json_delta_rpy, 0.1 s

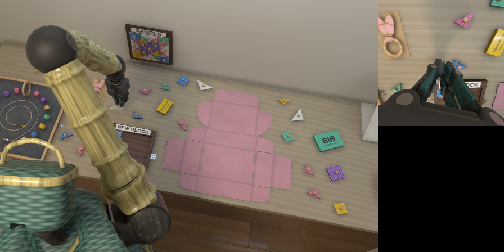R 643 -263 892, 1 -1 -100, -75 -66 0, 10. Base. Camera -234 -212 2251, 44 -18 -88, -33 -94 3

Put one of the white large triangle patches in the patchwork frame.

{"arm": {"position": {"x": -27.3, "y": -3.6, "z": -0.8}, "rotation": {"roll": -0.2, "pitch": 0.1, "yaw": -10.3}, "grip": 0.06}}
